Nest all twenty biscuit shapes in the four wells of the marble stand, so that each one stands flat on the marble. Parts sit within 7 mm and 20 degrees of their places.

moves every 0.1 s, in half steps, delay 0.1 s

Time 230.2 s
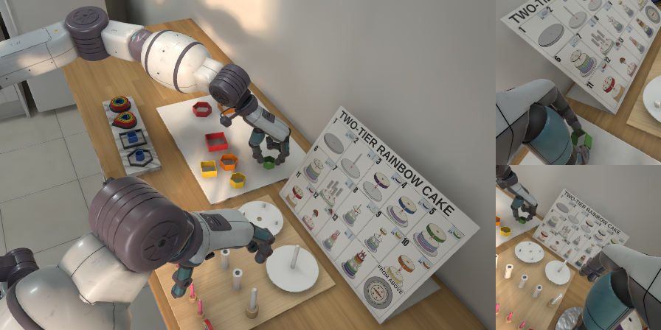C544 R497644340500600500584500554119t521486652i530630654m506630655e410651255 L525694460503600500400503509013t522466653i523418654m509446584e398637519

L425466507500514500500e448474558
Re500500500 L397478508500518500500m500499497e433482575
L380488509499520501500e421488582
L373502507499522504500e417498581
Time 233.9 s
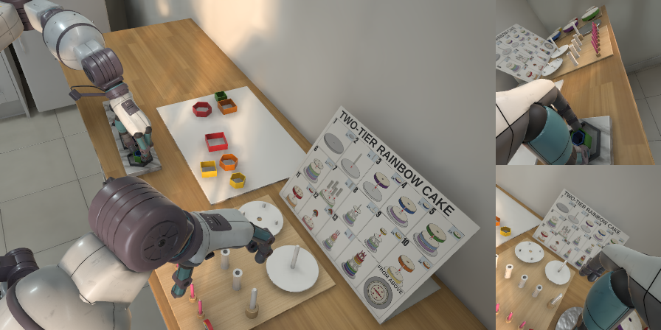C544 R497644340500600500584500554119t521486652i530630654m506630655e410651255 L432700466503600498421503561014t522466652i523418654m509444579e331642567

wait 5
Lt500495499i501506499
L499502501t500499500i500502500
Lt500501500i500499500
hold
Lt500502500
Lt500503500i500500499
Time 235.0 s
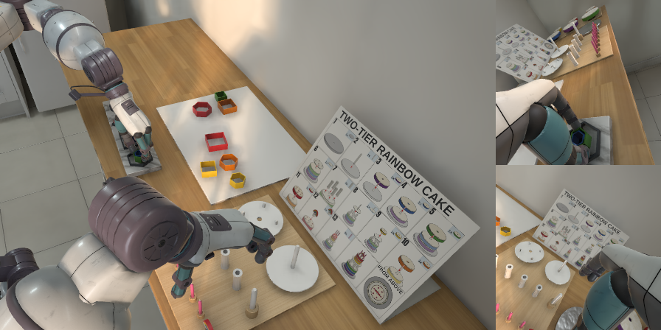C544 R497644340500600500584500554119t521486652i530630654m506630655e410651255 L432700466503600498421503561015t521465652i523416655m509444579e331642567

Lt500506500i500498499
L500498500t500511501i499493500m500501505
L500480500t500514501i499492500m500502509
L500462503500498500500t500515501i499492500m500502509
L504456507500494500500t500506500i500498500m500500507
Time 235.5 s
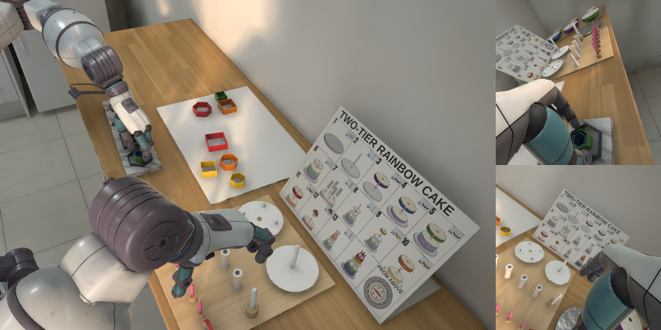C544 R497645340500600500584500554119t521486652i530630654m506630655e410651255 L432697466502600498421503561028t521476653i522408654m509446585e331642567

L512458517500488500500t500499500m500499505
L530464541501480501500t500496500m500499504e492474500
L546470568501472501500e489478500
L560482591500468500500e487490502
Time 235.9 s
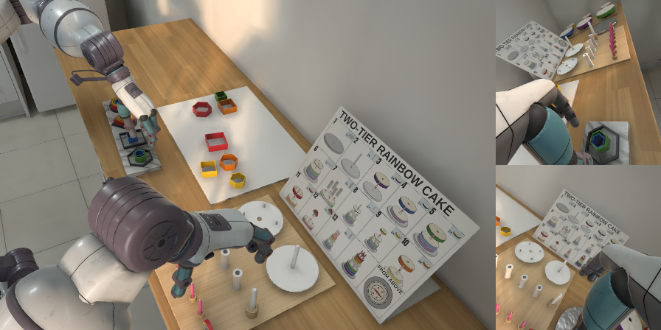C544 R497644340500600500584500554119t521486652i530630654m506630655e410651255 L436688473502600499414503551030t521477653i522408654m509446592e330637566

L569492605500464500500e493498502
L572498611501460499500e501496499
L573502612501460499500e507500498
L575500611501460499500e514500497
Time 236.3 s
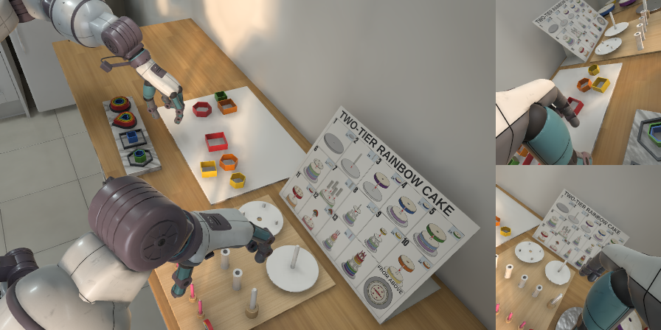C544 R497644340500600500584500554119t521486652i530630654m506630655e410651255 L451686496502600498403503525029t521476653i522408654m509446592e328636566

L575502611503460500500e521498495
L575500611504460498500e529496492
L573502612504460498500e535494489
L572506611504460498500e538496489
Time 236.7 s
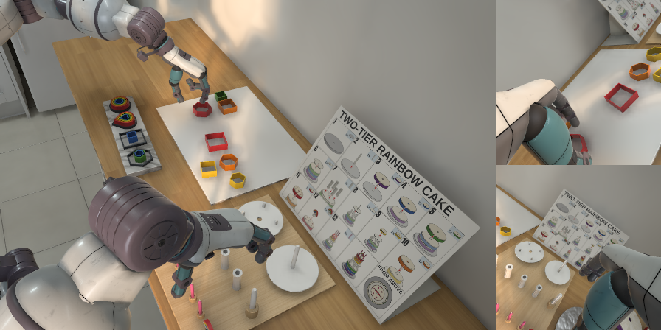C544 R497644340500600500584500554119t521486652i530630654m506630655e410651255 L467686520502600499400502496029t521476653i522408654m509445592e333635565

L572510608503462497500e541500486
L566516597501466499500e545502484
L557522583503470500500
L540524559504476498500
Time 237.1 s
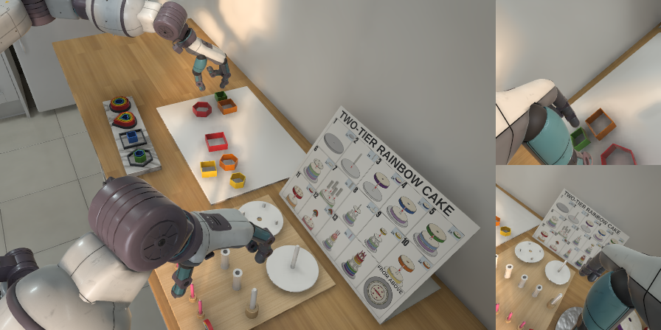C544 R497645340500600500584500554119t521486652i530630654m506630655e410651255 L482689543501600499405501469029t521476653i522408654m509445593e342635562

L527520536504484498500
L512512517
hold
hold
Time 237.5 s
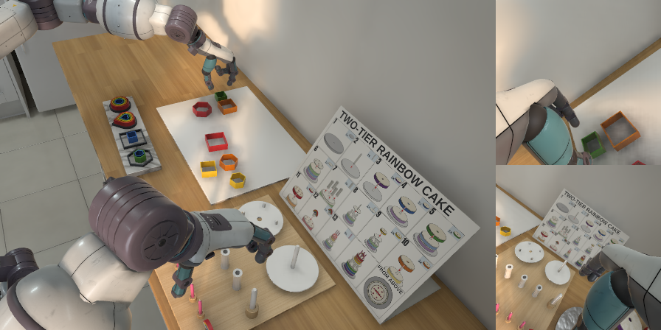C544 R497644340500600500584500554119t521486652i530630654m506630655e410651255 L487692550501600501408502460029t521476653i522408654m509445593e348637560

hold
L503514494
L504526487500502497500
L502530489
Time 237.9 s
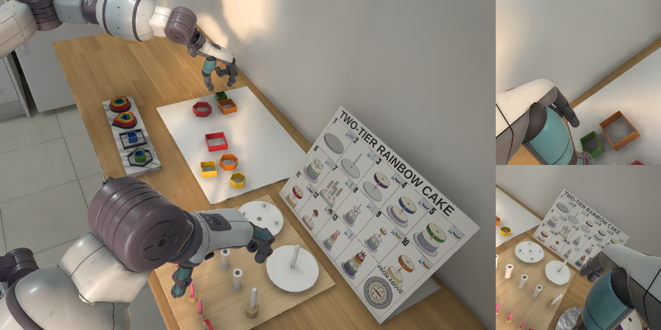C544 R497644340500600500584500554119t521486652i530630654m506630655e410651255 L487694549502600501408503460029t521476653i522408654m509445593e348638560

L500528497e503504500
L500528500e503506500
L500524500
L500516500
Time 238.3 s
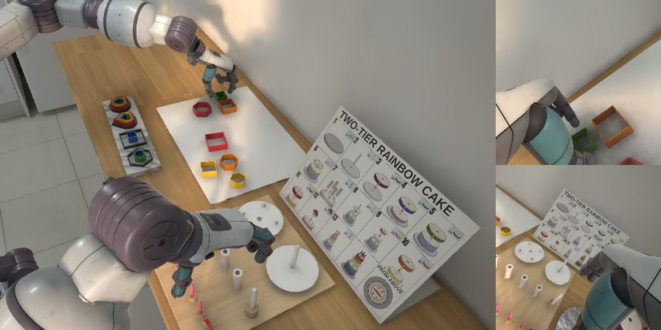C544 R497645340500600500584500554119t521486652i530630654m506630655e410651255 L487700548503600501408503461029t521476653i522408654m509445593e348640560

hold
hold
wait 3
Lt500496500i500504500
Lt500493500i500507500
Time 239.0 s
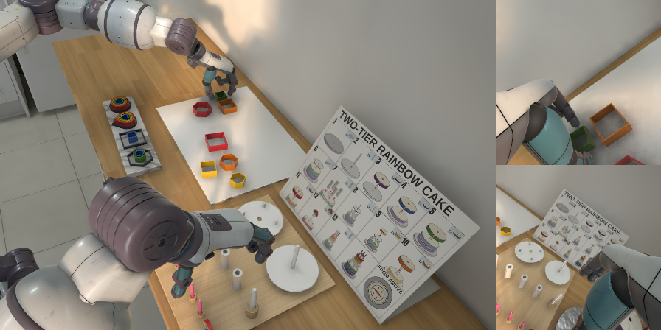C544 R497644340500600500584500554119t521486652i530630654m506630655e410651255 L488701548503600501408503461029t521476653i522408654m509445593e348641560

Lt500490500i501510500
Lt500501500i500500501
Lt500497499i500503499m500500499
Lt501494499i501506499m500501496
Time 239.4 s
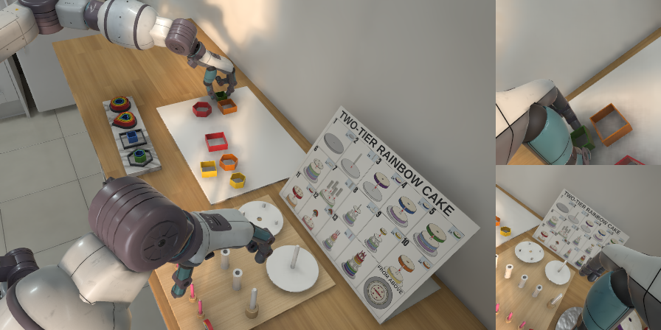C544 R497644340500600500584500554119t521486652i530630654m506630655e410651255 L488701548503600501408503461020t521470653i523414655m509445593e348641560

Lt501490498i501510498
Lm500500496
Lm500500496
L500496500m500500496
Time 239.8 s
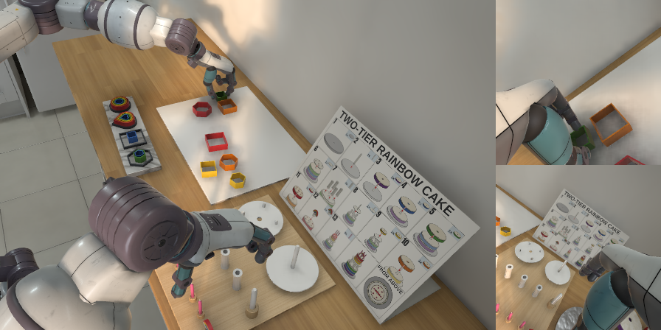C544 R497644340500600500584500554119t521486652i530630654m506630655e410651255 L488701548503600501408503461016t522467652i523416654m509446588e348641560

L500480500m500500496
L499460499m500500496
L496454496
L488460489m500500496e492476500
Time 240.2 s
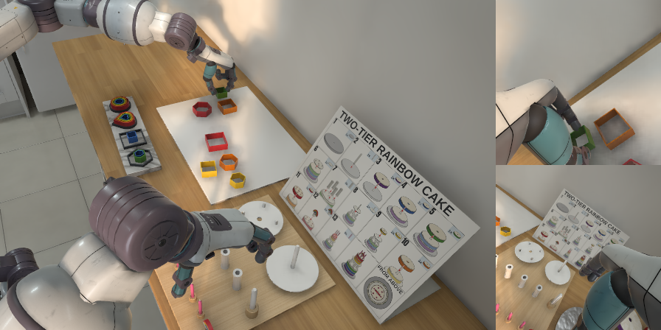C544 R497644340500600500584500554119t521486652i530630654m506630655e410651255 L487695548503600501408504461016t522467652i523416654m509446583e348639560

L469464471e479472505
L450466451e465478511
L430480432m500498499e454484514
L418490424e451484514
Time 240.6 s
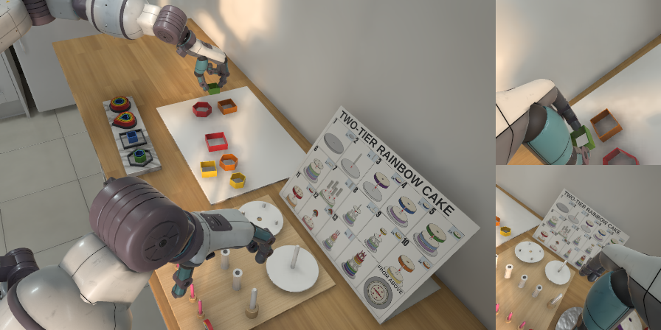C544 R497645340500600500584500554119t521486652i530630654m506630655e410651255 L479688540504600502408504461016t522467652i523416654m509446579e343635562

L414498420e452488513
L414498417497500503500e457492511
L414504417e461494510
L414500417e468488505
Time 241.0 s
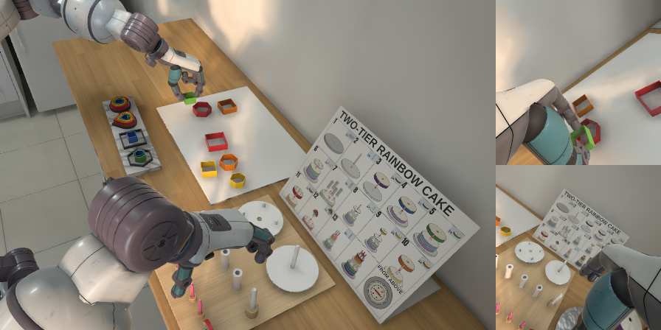C544 R497644340500600500584500554119t521486652i530630654m506630655e410651255 L460687522504600501408504460017t522467652i523416654m509444579e332632565

L414500417e470490505
L414500417e479492502
L414506417e482490502
L415506418e489492500
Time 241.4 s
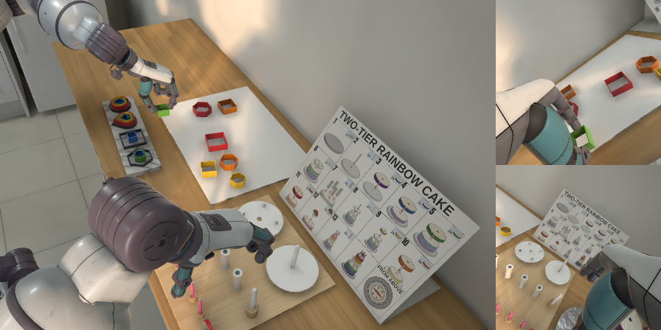C544 R497644340500600500584500554119t521486652i530630654m506630655e410651255 L441687504504600501408504460017t522467652i523416654m509444579e325630566

L422510425e496492499
L435512437e504492496
L453514454
L471512470
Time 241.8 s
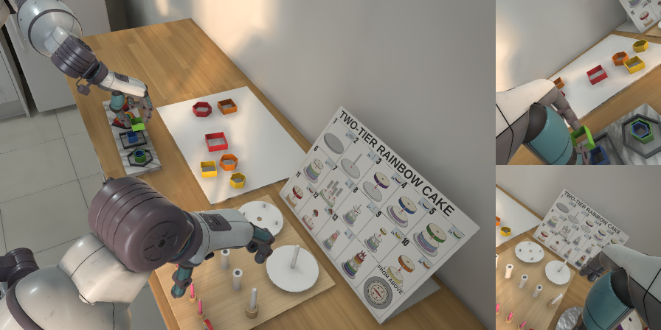C544 R497644340500600500584500554119t521486652i530630654m506630655e410651255 L426690490504600501408504460017t522467652i523416654m509444579e323629566

L485508486
L496502496
hold
hold
hold
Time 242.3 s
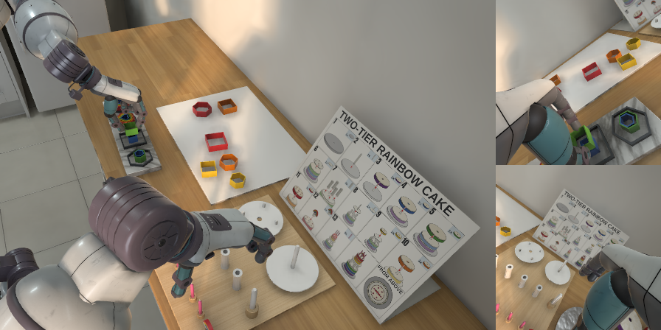C544 R497644340500600500584500554119t521486652i530630654m506630655e410651255 L423691487503600501408503461017t522467652i523416654m509444579e324629566

L499504499500496500500
L497510497500494500500
L500512497501496501500
L500512500
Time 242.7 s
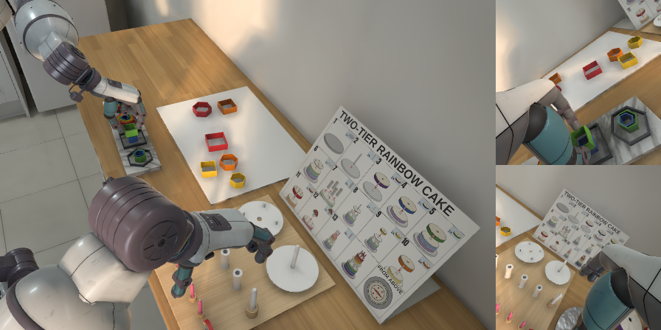C544 R497644340500600500584500554119t521486652i530630654m506630655e410651255 L422692486503600501409503458017t522467652i523416654m509444579e325629566

L500512500
L500510500
L500510500
L501512501
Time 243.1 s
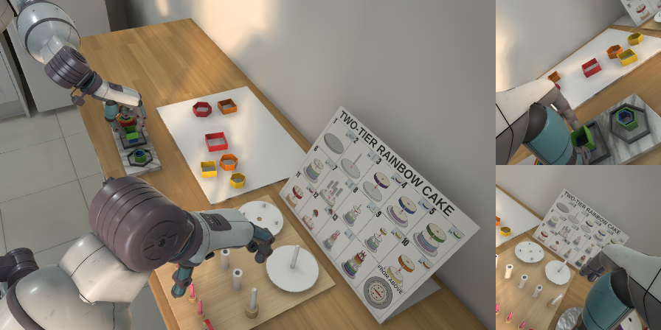C544 R497644340500600500584500554119t521486652i530630654m506630655e410651255 L422694486502600502409503458017t522467652i523416654m509444579e326630566

L501512501
L499512501e499504501
L499512501e499502501
L500510500e501504501
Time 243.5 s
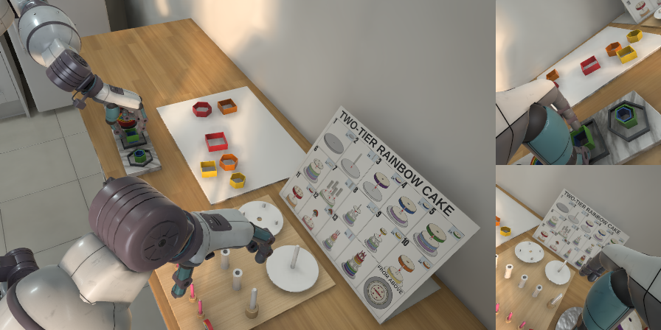C544 R497645340500600500584500554119t521486652i530630654m506630655e410651255 L422697487502600502409503458017t522467652i523416654m509444579e326632566

Re501502501 L500510500e503504500
L500514500e501508501
L500510500e497504503
R501502501e500498500 L500500500e501500499
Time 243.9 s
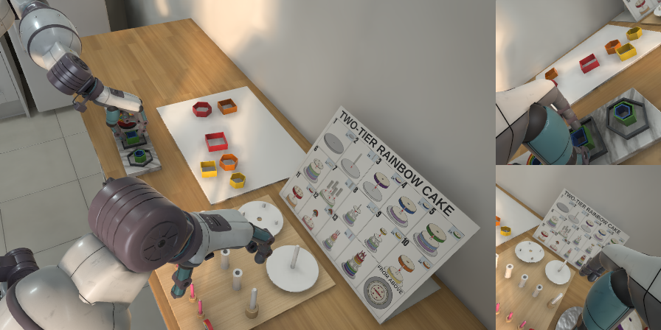C544 R497644340500600500584500554119t521486652i530630654m506630655e410651255 L423699487502600502409503458017t522467652i523417654m509444579e326633566

hold
R500500500
hold
hold
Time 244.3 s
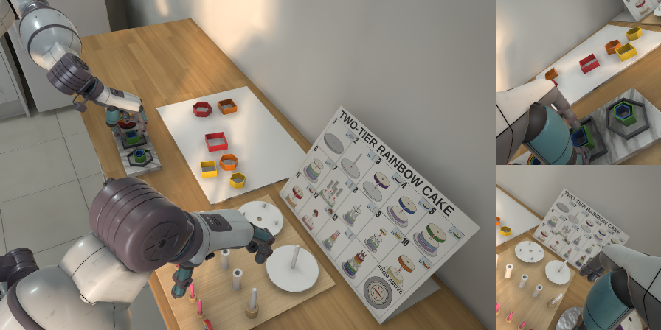C544 R497645340500600500584500554119t521486652i530630654m506630655e410651255 L423699487502600502409503458017t522467652i523416654m509444579e327633566

hold
L500502500t500495499i501505499
Lt500499500i500502500
L500504500t500501500i500499500
hold
Lt500502500i500499500
L500502500
Lt500505501i500497500
L500496500t500511501i499492500m500501505
L499482499t500514501i499491500m500502509
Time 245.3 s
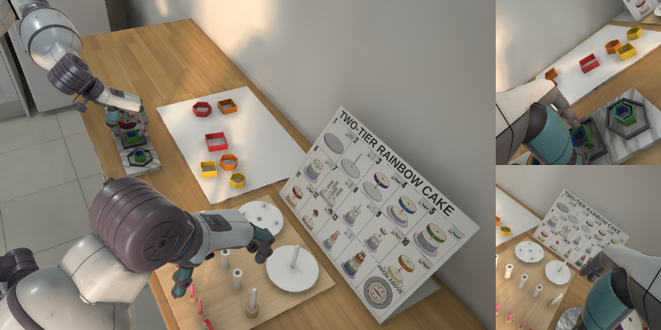C544 R497645340500600500584500554119t521486652i530630654m506630655e410651255 L423699487502600502409503458019t522468652i523413655m509444579e327633566

L499466499t500515501m500502509
L506458497499504499500t500504500i500498500m500500507
L517458494500508500500t500498500m500500505e501478496
L540464480500514500500i500501500e528476488
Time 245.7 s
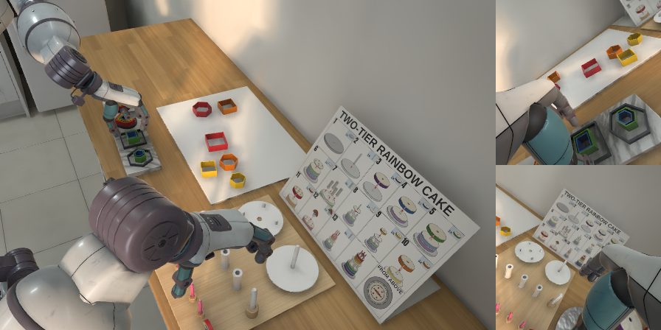C544 R497645340500600500584500554119t521486652i530630654m506630655e410651255 L423693486503600501409503459036t522482653i522405655m509446589e326631566

L567470466500518500500m500500502e553476481
L590480456500522500500e577482473
L606492448500524500500e594496467
L610498447499524499500m500500501e595502463
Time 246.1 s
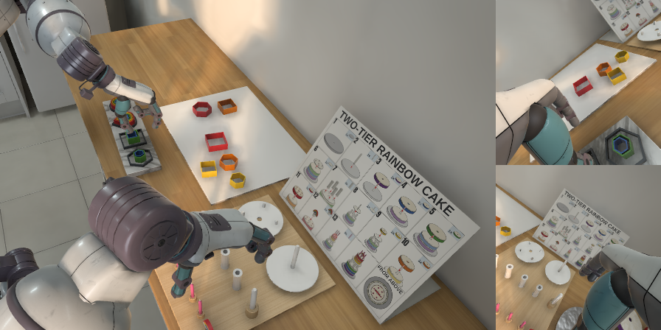C544 R497645340500600500584500554119t521486652i530630654m506630655e410651255 L436687480502600501404502471032t522478653i522406655m509446592e336626562

L610502447499524499500e589508463
L610502447499526499500e586512460
L610502447500526497500e583514457
L610500447498526496500e580510452
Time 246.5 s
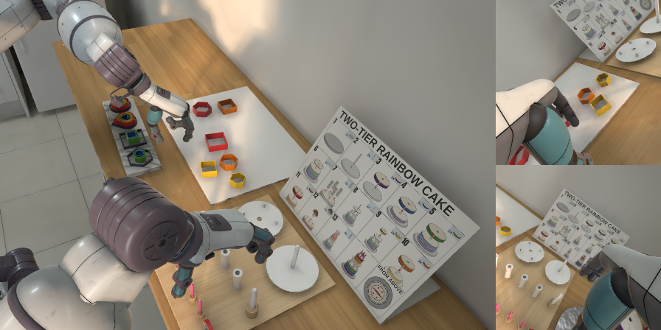C544 R497645340500600500584500554119t521486652i530630654m506630655e410651255 L460687468501600501401501490032t522478653i522406655m509446593e357626553

Re500496500 L608502445498526496500e579518448
L608506445499524499500e582524445
L609512448499524499500e579522442
L597520454498522496500e569528444
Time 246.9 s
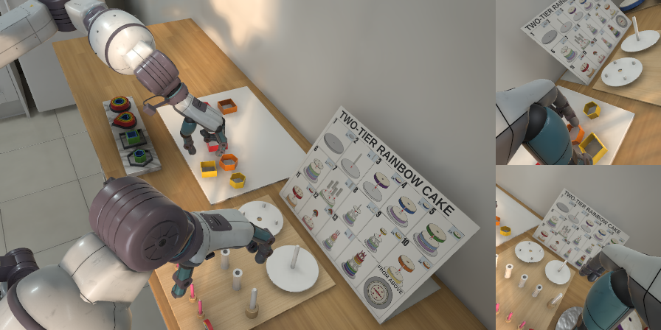C544 R497645340500600500584500554119t521486652i530630654m506630655e410650255 L484687456501600500400501509032t522478653i522406655m509446593e376629541

L582524462498520496500e555530453
L558518472498514496500e538524465
Re501506501 L535518483500508497500e525520476
L515512492500504497500e511512491
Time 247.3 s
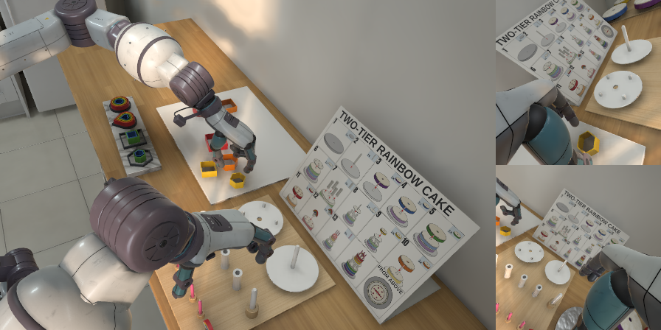C544 R497645340500600500584500554119t521486652i530630654m506630655e410649254 L502691447501600499403501524032t522478653i522406655m509446593e389634530

Le503510500
hold
L499500501
hold
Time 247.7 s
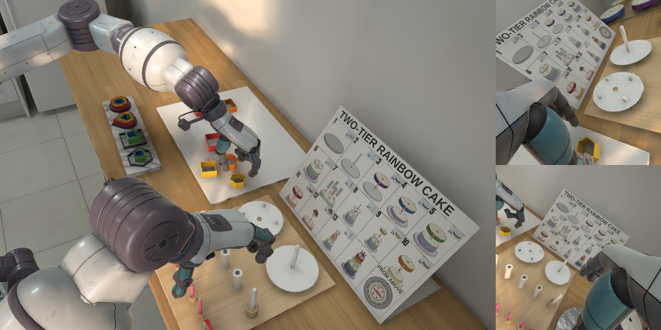C544 R497645340500600500584500554119t521486652i530630654m506630655e410651255 L504692446502600499403502525032t522478653i522406655m509446593e390636529

hold
L499514507500498500500
L496528513
L499532510
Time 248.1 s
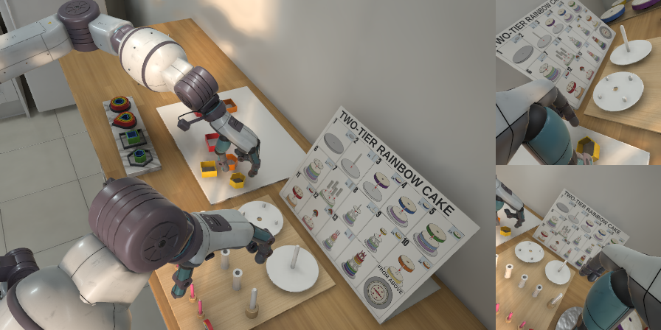C544 R497645340500600500584500554119t521486652i530630654m506630655e410651255 L504693447502600499403502525032t522478653i522406655m509446593e390637529

L500526503
L500526500
L499524499e499504501
L500514500e501500499
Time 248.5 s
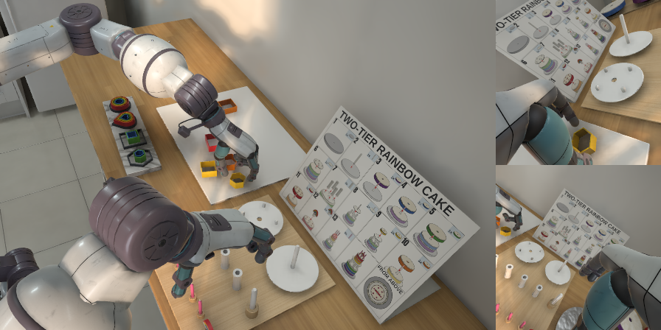C544 R497645340500600500584500554119t521486652i530630654m506630655e410651255 L504700448502600499403502524032t522478653i522406655m509446593e390640530

hold
L500502500
hold
Lt500499500i500501500
Lt500495500i501505500
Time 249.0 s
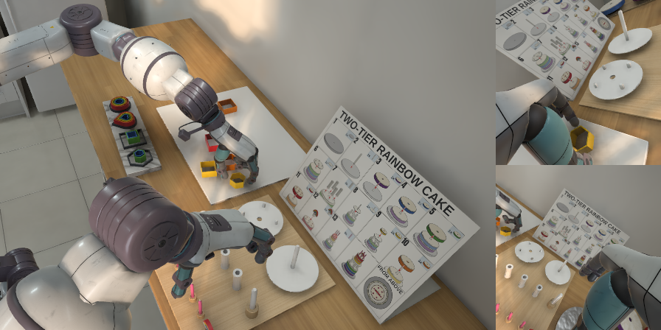C544 R497645340500600500584500554119t521486652i530630654m506630655e410651255 L504701448502600499403502524032t522478653i522406655m509446593e390641530

Lt500492500i501508500
Lt500489500i501510500
Lt500498500i500502500m500500499
Lt500495499i500505499m500500497
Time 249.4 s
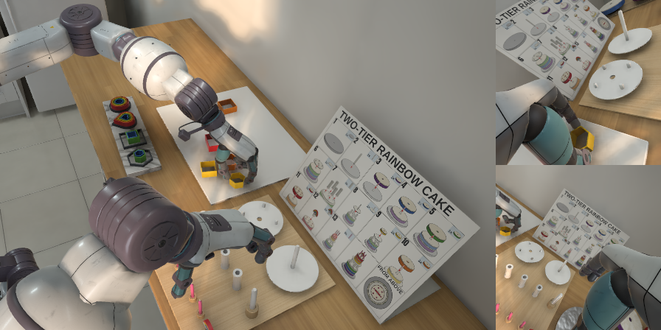C544 R497645340500600500584500554119t521486652i530630654m506630655e410651255 L504701448502600499403502524021t522471653i523413655m509446593e390641530

L500496500t501493498i501508498m500501496
L500480500m500500496
L500460500t500492499i501509499m500500496
L496454502500502500500m500500496
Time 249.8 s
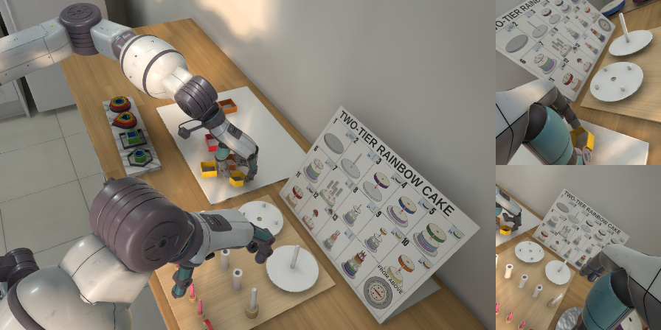C544 R497645340500600500584500554119t521486652i530630654m506630655e410651255 L504699448502600499403502524020t522470653i523414654m509446589e390640530

L486460503500504500500m500500496
L459464511500508500500i501508498m500500496e468476528
L433466519500512500500
L409476524500514500500t501491498m500500496
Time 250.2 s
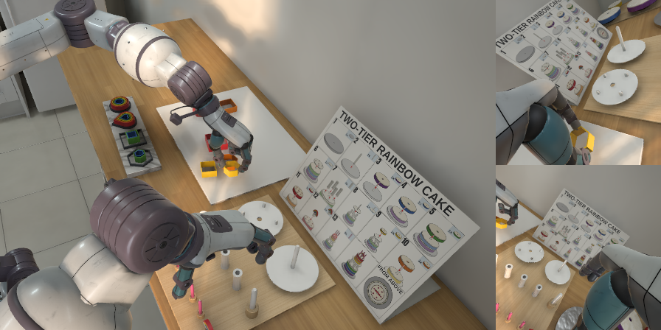C544 R497645340500600500584500554119t521486652i530630654m506630655e410650254 L498690449503600500404503529020t521470653i522415655m509446583e386635533

L392492528499516501500
L388498529499518501500e420504565
L386500528500518503500m500499498e414498562
L386502528499516504500e416502555
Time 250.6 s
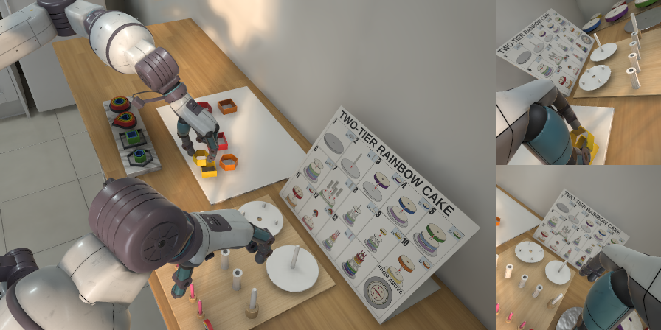C544 R497645340500600500584500554119t521486652i530630654m506630655e410650254 L475688455504600499409504540019t521470653i522414654m509446580e370635547

L386500528499516504500e411510554
L385504530500518503500e406510551
L388506529500518503500
L399510526499516501500
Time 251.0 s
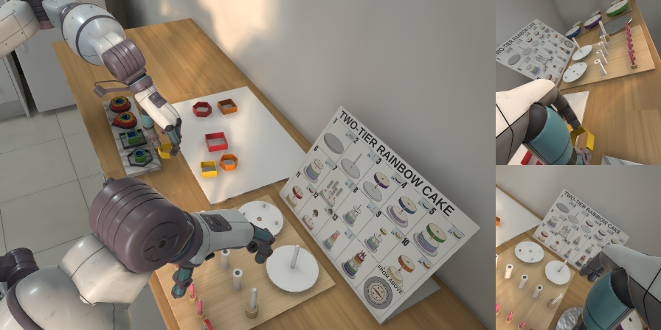C544 R497645340500600500584500554119t521486652i530630654m506630655e410650255 L450688462504600499414503551020t521470653i522414654m509445579e350636559

L413514520499514504500
L437514515499510504500
L461512510
L482508505500502503500
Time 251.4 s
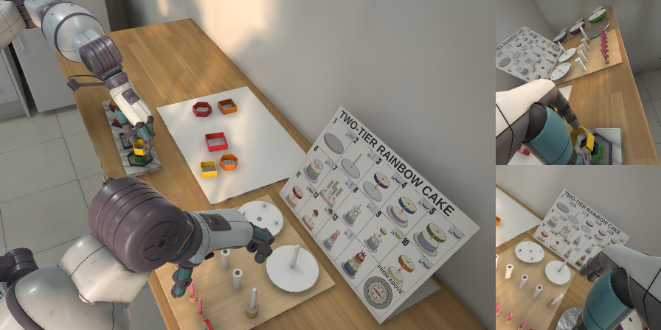C544 R497645340500600500584500554119t521486652i530630654m506630655e410650254 L433690466503600498419503558020t521470653i522414654m509445579e334640566

hold
hold
hold
L500502500500502500500
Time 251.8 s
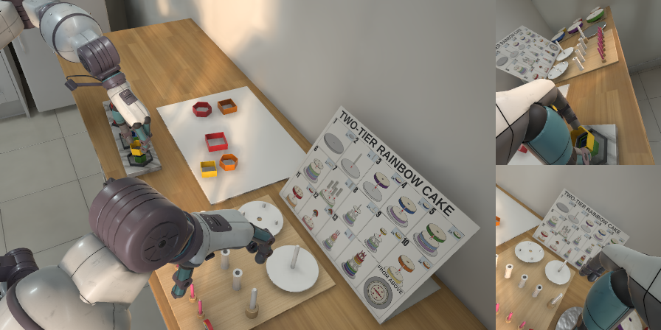C544 R497645340500600500584500554119t521486652i530630654m506630655e410650254 L432691466502600499419502559020t521470653i522414654m509445579e332641566

L500506500500504500500e500496500
L501508499500506500500
L501510499500506500500
L501510499
